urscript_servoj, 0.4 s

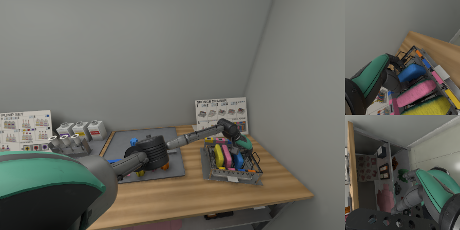R joints -50 -10 30 82 112 -61 -14, 73 -222 701, 55 83 -9, 57 -45 -69, 96, tips 15 -12 123, 21 106 124, 4 106 125, -13 107 122, -28 104 102. L joints 63 11 -59 57 61 -54 -37, 633 -12 934, 23 10 -97, -40 92 0, 37, tips 15 -21 124, 24 -75 125, 6 -72 126, -10 -42 63, -21 -39 58. Torso joints 337. Base. Head 32 28. Camera 96 48 1419, 73 47 -50, 53 -85 -2
servoj([-0.8677, -0.1672, 0.5237, 1.4250, 1.9474, -1.0658, -0.2523]) # right
rq_move(0) # right
set_thumb([0.015, -0.012, 0.123]) # right
set_index([0.021, 0.106, 0.124]) # right
set_middle([0.004, 0.106, 0.125]) # right
set_ring([-0.013, 0.107, 0.122]) # right
set_little([-0.028, 0.104, 0.102]) # right
servoj([1.0971, 0.1870, -1.0282, 0.9921, 1.0675, -0.9416, -0.6423]) # left
rq_move(155) # left
set_thumb([0.015, -0.021, 0.124]) # left
set_index([0.024, -0.075, 0.125]) # left
set_middle([0.006, -0.072, 0.126]) # left
set_ring([-0.010, -0.042, 0.063]) # left
set_little([-0.021, -0.039, 0.058]) # left
set_torso([0.337])
set_base([0.000, 0.000, 0.0000])
set_head([0.5595, 0.4881])

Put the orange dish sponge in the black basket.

servoj([1.1554, 0.2582, -0.9930, 1.1276, 1.0129, -1.0586, -0.4479]) # left
rq_move(158) # left
set_thumb([0.014, -0.021, 0.124]) # left
set_index([0.024, -0.073, 0.126]) # left
set_ring([-0.010, -0.042, 0.065]) # left
set_little([-0.021, -0.039, 0.059]) # left
set_base([0.000, 0.000, -0.0003])
set_head([0.5573, 0.4881])
